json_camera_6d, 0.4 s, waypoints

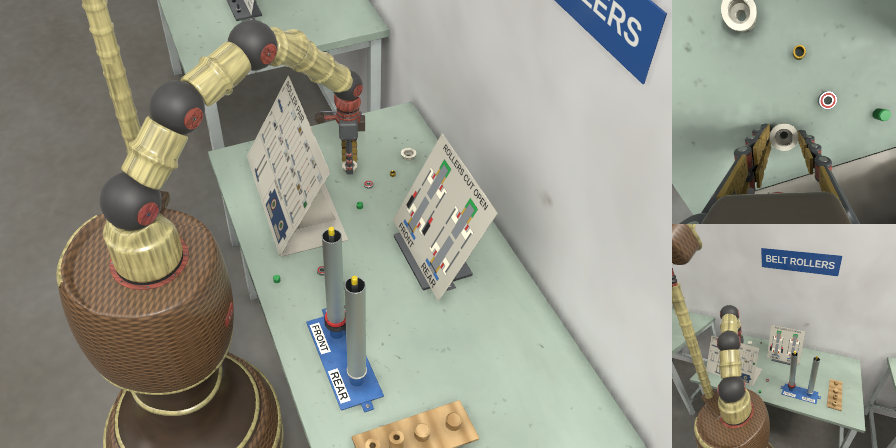R 40 -183 2235, 4 68 73, -1 73 -68, 44. Base. Camera 1539, -3 -68 -73
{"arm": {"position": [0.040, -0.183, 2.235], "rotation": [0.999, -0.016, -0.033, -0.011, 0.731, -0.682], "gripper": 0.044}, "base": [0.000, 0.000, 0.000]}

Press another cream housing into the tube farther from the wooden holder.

{"arm": {"position": [0.040, -0.192, 2.224], "rotation": [0.999, -0.016, -0.034, -0.012, 0.731, -0.682], "gripper": 0.032}, "base": [0.000, 0.000, 0.000]}
